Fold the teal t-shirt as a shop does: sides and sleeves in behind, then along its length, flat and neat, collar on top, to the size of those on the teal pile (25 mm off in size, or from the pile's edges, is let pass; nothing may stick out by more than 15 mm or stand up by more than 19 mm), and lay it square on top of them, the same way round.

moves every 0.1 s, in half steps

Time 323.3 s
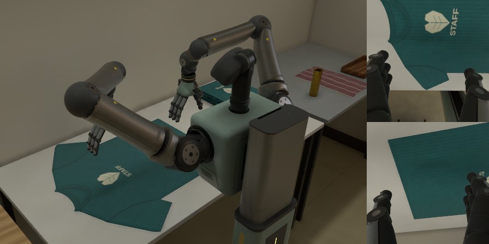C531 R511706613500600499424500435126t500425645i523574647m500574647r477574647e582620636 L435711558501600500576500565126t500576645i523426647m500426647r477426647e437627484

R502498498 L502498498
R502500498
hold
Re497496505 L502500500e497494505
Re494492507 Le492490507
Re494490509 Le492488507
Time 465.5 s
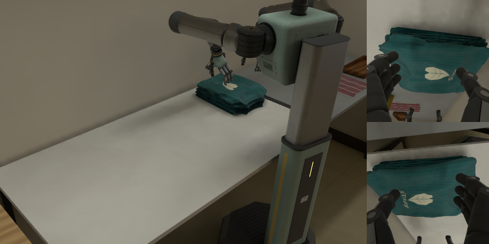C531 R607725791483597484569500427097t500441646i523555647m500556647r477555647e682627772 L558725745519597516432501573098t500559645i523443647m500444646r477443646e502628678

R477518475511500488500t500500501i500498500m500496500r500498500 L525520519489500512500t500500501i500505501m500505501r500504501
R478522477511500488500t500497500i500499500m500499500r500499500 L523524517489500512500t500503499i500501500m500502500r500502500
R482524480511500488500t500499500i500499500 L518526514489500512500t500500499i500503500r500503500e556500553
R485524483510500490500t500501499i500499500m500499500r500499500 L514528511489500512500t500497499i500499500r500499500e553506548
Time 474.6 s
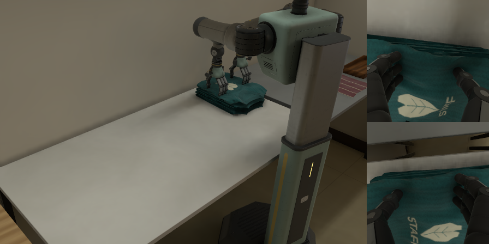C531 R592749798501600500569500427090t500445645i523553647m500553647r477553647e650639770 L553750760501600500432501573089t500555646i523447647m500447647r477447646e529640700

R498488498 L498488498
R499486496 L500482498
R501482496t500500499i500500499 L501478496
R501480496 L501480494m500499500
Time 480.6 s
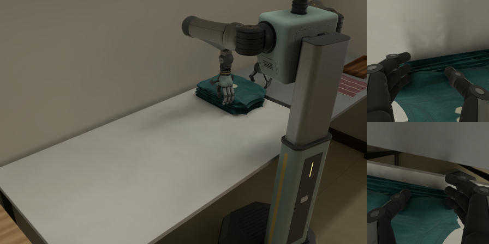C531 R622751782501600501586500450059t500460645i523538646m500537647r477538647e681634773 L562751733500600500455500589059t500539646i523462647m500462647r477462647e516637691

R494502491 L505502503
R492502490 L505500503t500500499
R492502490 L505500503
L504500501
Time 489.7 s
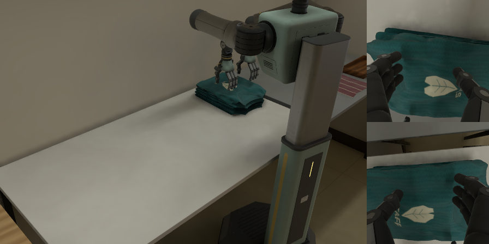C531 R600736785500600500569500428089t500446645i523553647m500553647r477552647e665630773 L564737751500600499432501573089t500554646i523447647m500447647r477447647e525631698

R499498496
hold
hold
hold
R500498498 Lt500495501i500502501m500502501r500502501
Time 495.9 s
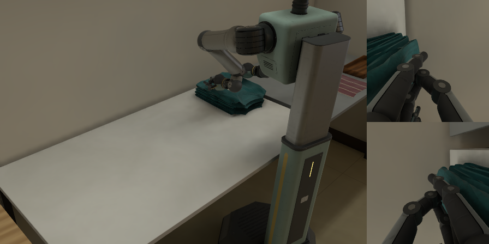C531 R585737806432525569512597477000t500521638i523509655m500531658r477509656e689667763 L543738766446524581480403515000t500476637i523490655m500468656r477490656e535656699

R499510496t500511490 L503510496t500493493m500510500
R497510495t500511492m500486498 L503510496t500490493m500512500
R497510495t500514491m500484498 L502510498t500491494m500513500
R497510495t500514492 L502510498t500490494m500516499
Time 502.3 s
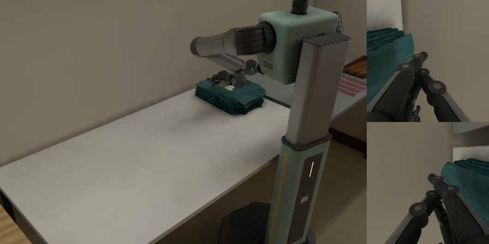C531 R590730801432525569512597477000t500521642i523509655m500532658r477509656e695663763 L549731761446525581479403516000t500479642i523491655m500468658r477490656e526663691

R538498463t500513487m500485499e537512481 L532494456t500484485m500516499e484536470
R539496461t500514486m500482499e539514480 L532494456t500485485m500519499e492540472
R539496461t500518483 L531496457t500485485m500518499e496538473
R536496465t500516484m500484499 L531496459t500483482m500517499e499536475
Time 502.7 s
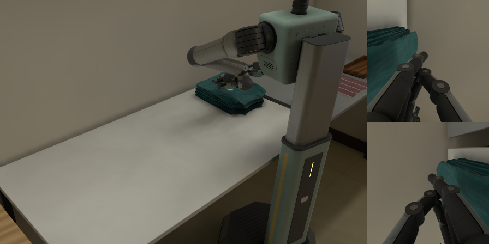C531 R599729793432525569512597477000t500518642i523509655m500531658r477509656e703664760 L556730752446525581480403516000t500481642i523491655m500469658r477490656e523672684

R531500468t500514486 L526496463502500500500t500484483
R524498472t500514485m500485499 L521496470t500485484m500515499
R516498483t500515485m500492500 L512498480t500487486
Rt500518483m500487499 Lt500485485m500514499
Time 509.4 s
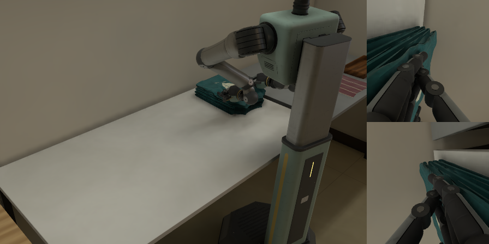C531 R604744787432524570511597477000t500517645i523509655m500525658r477509656e702675754 L563746747446523581480403515000t500484645i523491655m500476658r477490656e533674690

Lt500481488e503476515
L500510498t500482489e503478513
Lt500481488e505476515
Lt500482489
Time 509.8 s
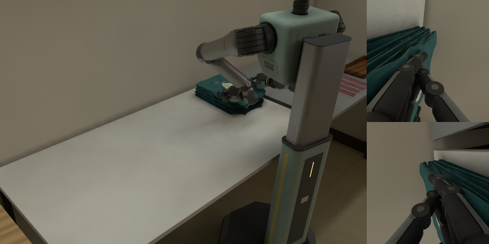C531 R604744787432524570511597477000t500517645i523509655m500525658r477509656e702675754 L563746747446523581480403514000t500484646i523491655m500476658r477490656e533669693

Lt500481488e508484512
R495510495 L500508498t500482489
R495504495 L500500498t500481488e501488506
R497496495 L500494498t500482489e497488504
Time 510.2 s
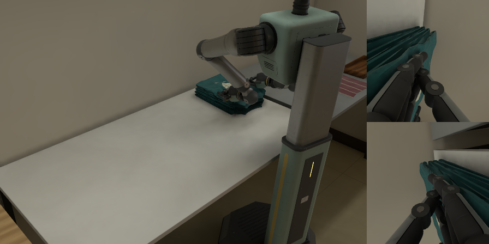C531 R603744787432525569512597477000t500517645i523509655m500525658r477509656e702675754 L563745748446523581480403515000t500484645i523491655m500475658r477490656e533666694

R497492495 L500488498t500481488
R497488495 L501484496t500482489
R497484495 L499482496500500500500
R499482496 L499480496
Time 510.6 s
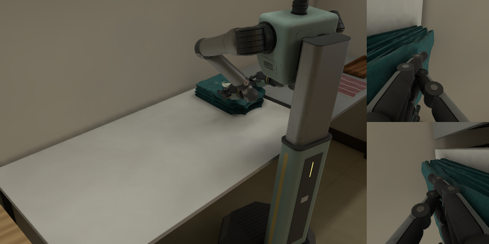C531 R603742787432525569512597477000t500517645i523509655m500525658r477509656e703674755 L563743748446524581480403515000t500482645i523491655m500474658r477490656e532664694

R499480496 L500480498m500542488
R498480498m500454486 L500480498m500523496
R500472500m500476496 L498472498m500518498
R498464500m500481497 L496464499m500518498
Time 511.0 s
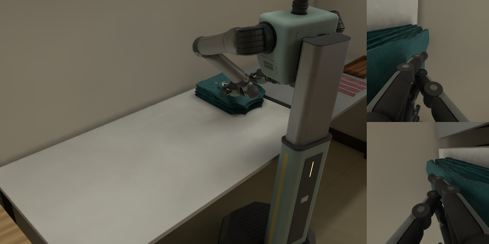C531 R603736787432525569512597477000t500519644i523509655m500529658r477509656e705671755 L563737748446524581480403515000t500479643i523491655m500468658r477490656e529662694

R498460500m500481498 L494462499t500485490m500517499
R498466502t500514490m500480498 L496466499500500500500m500521498
R496478499497500495500t500513490 L498478500496500497500t500487490m500521499
R496488499493500492500t500512490m500478498 L500488500491500494500t500489490m500521499
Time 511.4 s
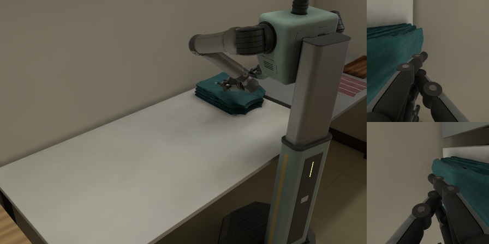C531 R602730787433528569514596475000t500521643i523509655m500533658r477509656e708667756 L562731748447527580478404518000t500478642i523491655m500466658r477490656e524659692

R496492499490498490500t500512489m500479499e506470511 L498494500489500492500
R496494499488498487500t500513488m500480498 L498494502488500489500t500488489m500519499
R496492499488500487500t500513488 L499492504486498489500t500486487m500518499
R496494497488500487500t500515486m500481499 L499492504486498491500t500485486
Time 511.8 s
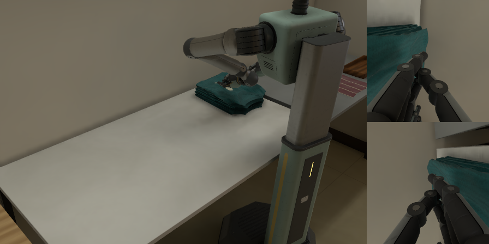C531 R602729787435539566523592467000t500518644i523509655m500531658r477509656e710661758 L562730749448540576470409527000t500481643i523491655m500469658r477490656e518661686

R496494499487500485500t500520481m500488499 L500492502486500489500t500482483m500516499
R494492499485498485500t500518483m500484499 L499492504484500488500t500484485m500515499
R494494499485498485500t500519481m500489500 L497492505482498488500t500483483
R494494499483500482500t500518482m500485499 L497492504482498486500t500484484m500514499
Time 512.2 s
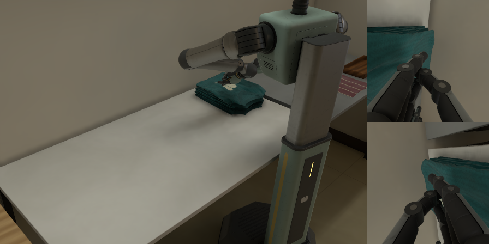C531 R601729788439551561532586459000t500519642i523509655m500531658r477509656e712654760 L562730750451552570463415538000t500482642i523491655m500469658r477490656e513671675

R494496501483500482500t500515484 L497492505482500486500t500485484
R494494501483498482500t500512487m500485499 L496492507482500486500t500482481
R494496499484498480500t500511487 L496494507482498486500t500485483m500508500
R494498501484498480500t500512487m500487499 L494494507482498488500t500484483m500508500
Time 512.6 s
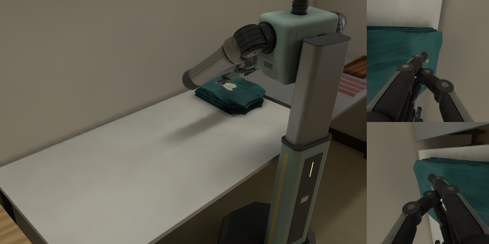C531 R599728788448567552544574449000t500518640i523509655m500530658r477509656e710648762 L562729751458569558452428551000t500483641i523491655m500470658r477490656e518689660

R496500501482500480500t500512488 L494494507482498488500t500485485
R496500501482500480500t500514487e452478525 L492494507482498486500t500487488m500506500
R496500501482500480500t500514488m500491500 L492498507482498486500m500512499
R494500501482500480500t500514489 L493500505482498488500
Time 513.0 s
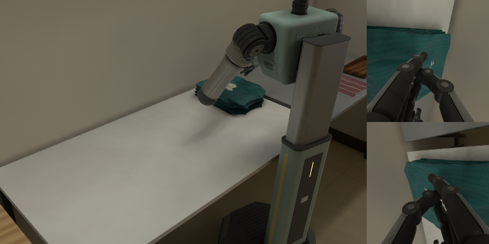C531 R598729789457579543552561441000t500518639i523509655m500529658r477509656e702643767 L561730753465580548445441559000t500482639i523491655m500469658r477490656e535705652

R494500501484500480500t500513489 L493498505482496488500t500488490m500512499
R496500499485498483500m500487499 L493500505482496488500
R496500501485498483500t500512490 L495502505484498488500m500510500
R496502501485500483500m500487498 L497500504484498490500t500489491
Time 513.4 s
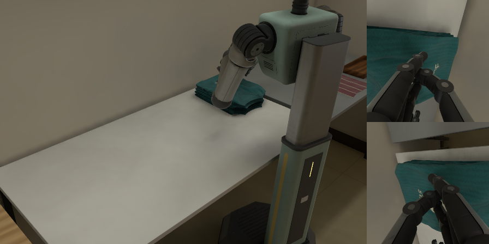C531 R597729789469590532561544434000t500519639i523509655m500530658r477509656e692640770 L560730754473590534438457566000t500481639i523491655m500469658r477490656e552710654

R492502498487500485500m500490499 L498502502484498490500t500489491m500510499
R494502499489500485500t500511491m500489498 L495502503486498491500t500486489m500512499
R494502499488500487500t500512490m500488498 L495502503488498491500t500489491m500512498
R494502501488500487500t500513488 L497502504488498491500t500488491
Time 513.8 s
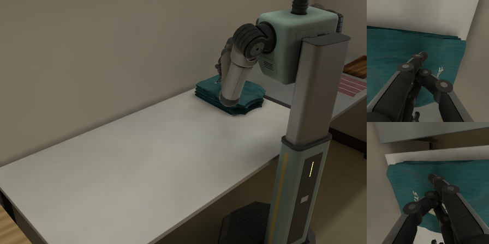C531 R596731789478595523565531431000t500521638i523509655m500530657r477509656e683639772 L560731755480595523435470569000t500479638i523491655m500470657r477490656e561710659

R496502499490500490500t500510492m500486498 L500504502489500492500t500490492m500512498
R496502499493500492500t500511490m500487499 L500504500491500494500t500489491m500512498e507494516
Rt500510491m500483498 Lt500491492m500514498
Rt500509492m500487500 L498498498t500490491m500512499
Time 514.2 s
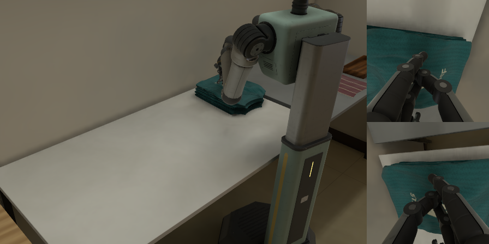C531 R596731790483597519566525430000t500522638i523509655m500530657r477509656e678638773 L560732755484597518434476571000t500478638i523491655m500470656r477490656e564709662

Rt500510491m500484499 Lt500491492
Rt500509491m500487500 Lt500492492m500513500
Rt500511490 Lt500493492i500499500m500504501r500499500
Rt500509491m500487499 Lt500507503i500487502m500497501r500487502
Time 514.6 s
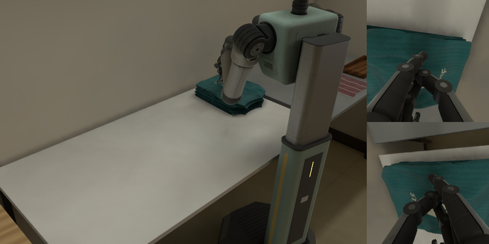C531 R596731790483597519566525430000t500521638i523509655m500532658r477509656e678638773 L560732756483597518434476571000t500478637i523490655m500467657r477490656e564709662

Rt500511491 Lt500537515i500467501m500477497r500466501
Rt500510492m500486498 Lt500571517i500447495m500462491r500446494
Rt500511491 Lt500590506i500451492m500461490r500448491
Rm500487498 Lt500575494m500474492r500464490
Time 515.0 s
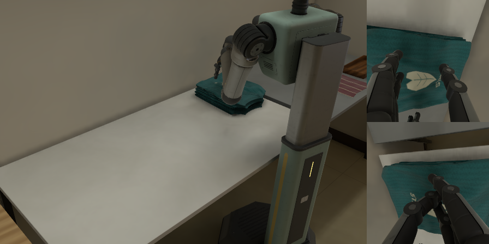C531 R596731790483597519566525430000t500522638i523509655m500531657r477509656e678638773 L560732756483597518434476571094t500544655i523441653m500432651r477440652e564709662

Rm500485498 Li500481493m500485494r500480492
Rt500509492m500484498 Lt500524491i500489495r500491496
Rt500510491m500487499 Li500493497m500497498
Rt500507493i500501501m500494500r500502500 Lt500505498
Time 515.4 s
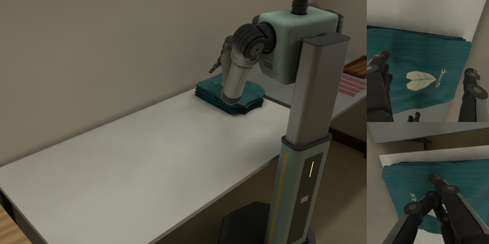C531 R596731790483597519566525430000t500522637i523509655m500531657r477509656e678638773 L560732756483597518434476571126t500578645i523427647m500424647r477426647e564709662

Rt500493502i500514502m500502501r500514501 Lt500501500m500501500
Rt500462515i500534501m500523498r500531501 Lt500499500m500501500
Rt500428517i500554494m500539492r500551496
Rt500413507i500551491m500542489r500549493 Lt500498500m500501500
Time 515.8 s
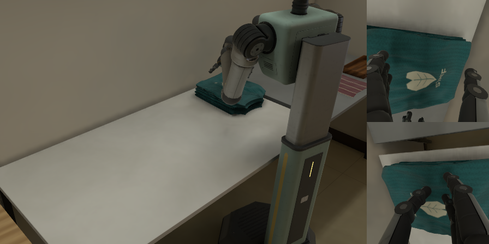C531 R596731790483597519566525430054t500483654i523546656m500556654r477543656e678638773 L560732756483597518434476571126t500577645i523426647m500425647r477426647e564709662

Rt500425495m500529491r500534492
Ri500520493m500515494r500518494
Rt500476491i500509496r500512495 Lm500501500
Rm500501499
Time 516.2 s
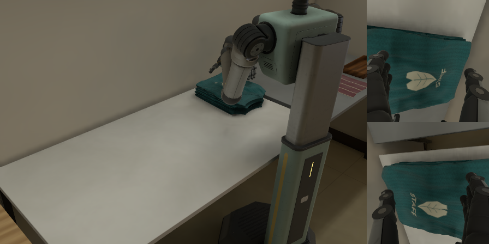C531 R596731790483597519566525430126t500425646i523573647m500577647r477570649e678638773 L560732756483597518434476571126t500576645i523426647m500426647r477426647e564709662

R501498496500498498500t500498498i500500499m500497500r500503498 L499498496t500497500i500502500m500503500r500503500
R508498493500496498500t500504499i500495500m500493500r500497499 L498498489500502500500t500494500i500506500m500506500r500506500
R516500493500494498500t500509500i500491500m500490500r500492500 L497500483500506500500t500491500i500509500m500509500r500509500
R522500492500494498500t500510499i500490499m500490499r500490499 L496500479500508500500t500489500i500510500m500510500r500510500
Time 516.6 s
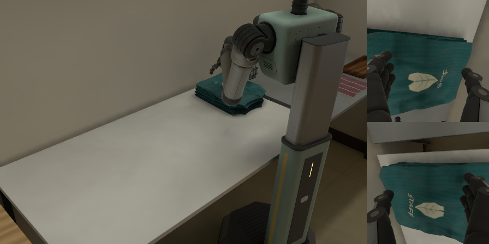C531 R598732789484597518569525432120t500430646i523566647m500568647r477566648e680638773 L560732753484597518436476573117t500569645i523434647m500434647r477433647e564709661

R522500490500492498500t500509499i500490499m500491499r500490499 L497500477498508502500t500489500i500510500m500510500r500511500
R524500491500492498500t500508499i500490499m500491499r500491499 L497502475498508502500t500491500i500511500m500510500r500511500
R526500491500492498500t500507500i500490500m500490500r500490500e519492498 L495500474498508502500t500493500i500511500m500510500r500511500
R530500492502490498500t500507500i500489500m500489500r500490500 L494500472498510502500t500494500i500511500m500510500r500511500
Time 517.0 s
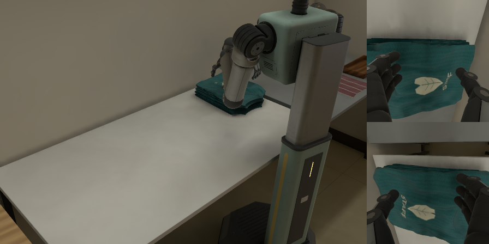C531 R604732788484597518573524437099t500439645i523554646m500556647r477555647e685637772 L559733748484597517441477577095t500559645i523446647m500446647r477446647e566711657

R529500490502488498500t500508500i500488500m500488500r500489500 L496500471498510502500t500494500i500511500m500510500r500511500
R533500490501488496500t500508500i500488500m500488500r500488500 L496502469498510502500t500493500i500511500m500510500r500511500
R533500490501490496500t500508500i500488500m500488500r500488500 L496502471498512502500t500492500i500511500m500510500r500511500
R533500490501490496500t500509500i500488500m500488500r500488500 L494502470498512502500t500491500i500511500m500511500r500511500
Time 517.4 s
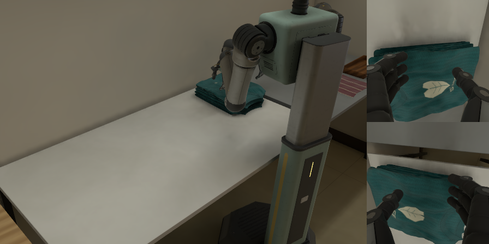C531 R611732786484597517579523443078t500447645i523541646m500542647r477541647e691637771 L558733742485597517448478583077t500552645i523459647m500457647r477459647e568713652

R533500488500488498500t500509500i500488500m500488500r500488500 L494502468498512502500t500491500i500512500m500511500r500512500
R533500488502488498500t500510500i500488500m500488500r500488500 L494500468498510502500t500490500i500512500m500512500r500512500
R531500488503490496500t500510500i500495500m500489500r500490500 L496500469498510502500t500490499i500511499m500512499r500506499
R531500490501490496500t500510500i500495500m500495500r500495500 L496502471498510502500t500490499i500505499m500506499r500505499
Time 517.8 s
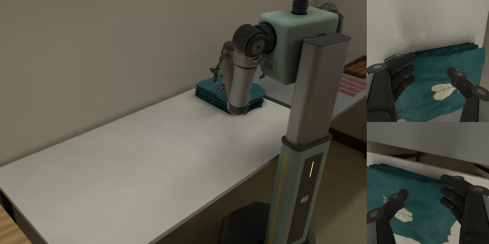C531 R619733784485597517584522451055t500457645i523530647m500529647r477529647e698636769 L558734736486598517456479587054t500542645i523472647m500470647r477470647e570715647

R530500492500488498500t500510500i500496500m500495500r500496500 L494502470498510502500t500490500i500504500m500505500r500504500
R529500490500490498500t500511500 L496502473498510502500t500489500m500503500
R527500489500492498500i500499500m500499500r500499500 L497500475498510502500t500496500i500500501m500501500r500500501
R524500491500492498500t500505498i500497499m500496499r500497499 L497502477498508502500t500495499i500504499m500504499r500504499
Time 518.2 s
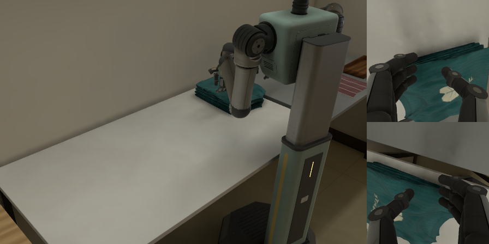C531 R625733783485597516588521457041t500467645i523527646m500527647r477526647e704636767 L557734731486598516463480591042t500533645i523473647m500473647r477473647e572716642

R522500492500492498500t500501500i500499500m500499500r500499500 L496500479500508502500t500498500i500501500m500501500r500501500
R518500493500492498500t500504500r500500499 L496500481500506502500t500495500
R514500493500494498500t500504500i500499500m500499500r500499500 L495502483498504500500t500496500i500501500m500501500r500502500
R507504495500498498500t500501500i500501500m500501500r500501500 L498506489t500500501i500499500m500499500r500499500
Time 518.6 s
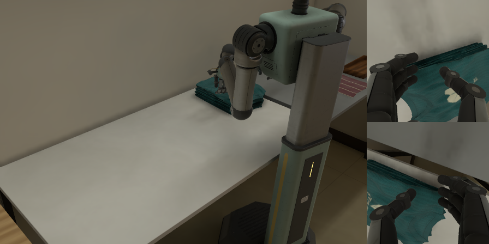C531 R629734782485598516590520462037t500471645i523525646m500525647r477525646e708636765 L556735727486598516466480592037t500529645i523475647m500475647r477475647e573716639

R500510498498500498500t500502500 L500510498498502500500t500498500r500499500
R498512498498500498500 L500514500496502497500m500499500r500499500
R496514497496500497500 L500514500496500497500
R498516498497500495500 L500516500496500497500
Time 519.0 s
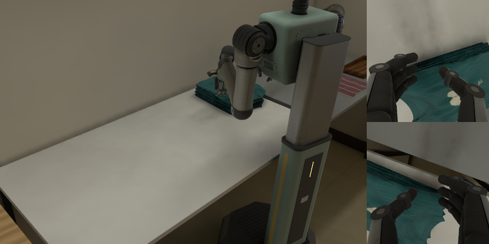C531 R629737782487598514591517461037t500472645i523526646m500526647r477526646e706637766 L556738727488598513467483593037t500528645i523474647m500474647r477474647e574716639

R499518496497500495500t500501500 L500518500497500495500
R497518495496500497500 L500520500497500495500
R496518497496500497500 L500520498496500497500
R498520498497500495500 L500520498496500497500
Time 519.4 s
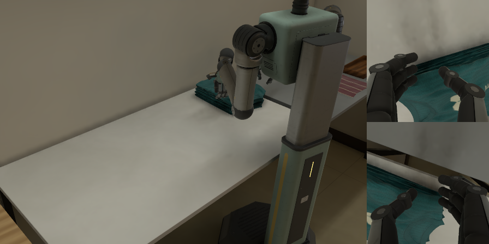C531 R628742782490599511591514461036t500472645i523526646m500526647r477526646e703639767 L557742728490599510466487593036t500528645i523474647m500474647r477474647e575716640

R499520496497500495500 L500520500497500495500
R497518495497500495500 L502518500497500495500
R496516497496500497500e476500507 L500518500496500497500
R498516498496500497500e480500506 L500516500496500497500
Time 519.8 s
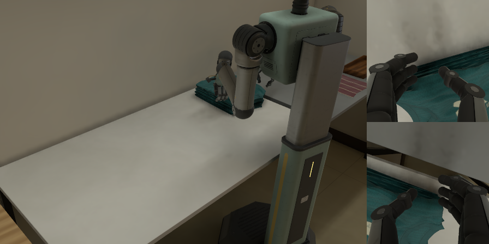C531 R628746782493599508591510461036t500472645i523526646m500526647r477526646e699640768 L557747728493600507466491594036t500528645i523474647m500474647r477474647e575716641

R496512497496500497500e483506505 L500514498496500497500
R499512496 L500512498498500498500
R498508498498500498500 L500508500498500498500
L500504498
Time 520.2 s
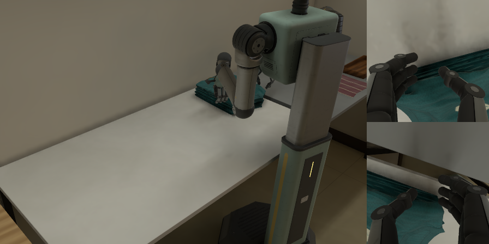C531 R628749781495600506592507460036t500472645i523526646m500526647r477526646e696641769 L557750728495600506466493594036t500528645i523474647m500474647r477474647e576716641

hold
hold
R495500497 L502500500
R490502498 L504500503
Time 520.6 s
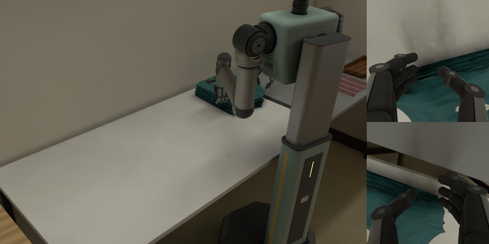C531 R627749781495600506592507460036t500472645i523526646m500526647r477526646e695642769 L557750729495600505466493594036t500528645i523474647m500474647r477474647e576716642

R488504498 L505500505
R490504498 L505500505
R493502494 L505500505
R493500492 L507500504
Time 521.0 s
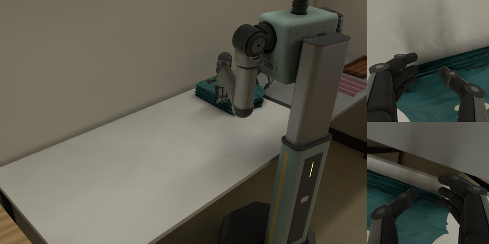C531 R625750781495600506592507460036t500472645i523526646m500526647r477526646e693642770 L559750730495600505466493594036t500528645i523474647m500474647r477474647e575715643

R493498492 L507500504
R495498493 L505500503
R495500493 L505500503
R495500493 L505500503
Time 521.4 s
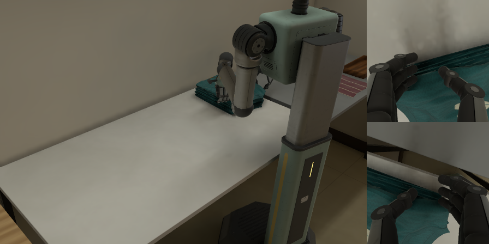C531 R624751780495600506592507460036t500472645i523526646m500526647r477526646e692643770 L560751732495600505466493594036t500528645i523474647m500474647r477474647e575715644

R495498493 L505500503
R493498492 L505500503
R493500492 L505500503
R495500493 L505500503
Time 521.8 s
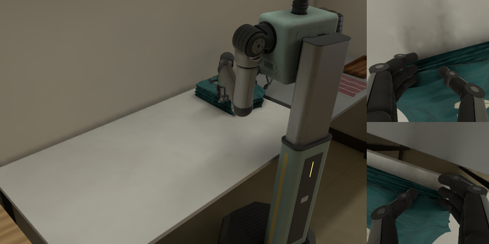C531 R623751779495600506592507460036t500472645i523526646m500526647r477526646e691643770 L562751733495600505466493594036t500528645i523474647m500474647r477474647e575715645

hold
hold
hold
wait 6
R502498500 L495498493
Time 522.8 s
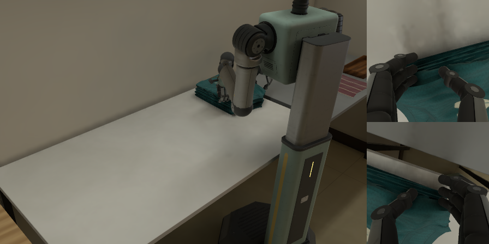C531 R623751779495600506592507460036t500472645i523526646m500526647r477526646e691643770 L562751733495600505466493594036t500528645i523474647m500474647r477474647e575715645

R505496503 L492496490
R507496506 L490498488
R507496506 L490498488
R507496504 L488498487
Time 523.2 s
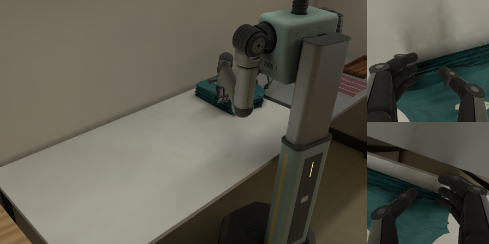C531 R624751780495600506592507461036t500472645i523526646m500526647r477526646e692643770 L560751731495600506466493594036t500528645i523474647m500474647r477474647e575715643

R507496504 L490498490
R507498506 L490498490
R507496506t500498500i500502500m500502500r500502500 L490496488t500502500i500498500m500498500r500498500
R506484501504504503500t500494500i500505500m500505500r500506500 L494486491504496503500t500505500i500495500m500495500r500495500
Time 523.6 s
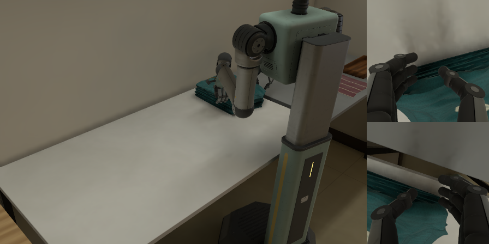C531 R626750782495600506591507460037t500472645i523527646m500527647r477527646e694643769 L558750729495600506466493594038t500529645i523473647m500473647r477473647e576716642

R503472496505506505500t500491500i500509500m500509500r500509500 L497474493505494503500t500508500i500491500m500491500r500491500
R503468496505508507500t500489500i500511500m500511500r500511500 L499468494507492504500t500511500i500489500m500489500r500489500
R503468496505508507500t500488500i500512500m500512500r500512500 L501470494507492504500t500512500i500488500m500488500r500488500
R502468498505508505500t500490500i500509500m500510500r500510500 L499472494505492503500t500511500i500490500m500490500r500490500
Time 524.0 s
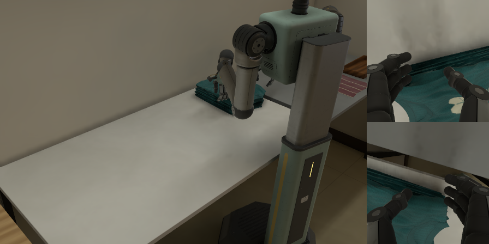C531 R627743782490599511588513455060t500461645i523539646m500538647r477538646e700640768 L558744729492599511461487591060t500539645i523462647m500461647r477462647e575716640

R500468498505508505500i500506500 L499470496505492503500t500507500m500494500
R501468496505506505500m500503500r500503500 L499470496505492505500
R503470496505506505500 L499470494505492505500r500499500
R503468496503508505500 L499470494507494504500
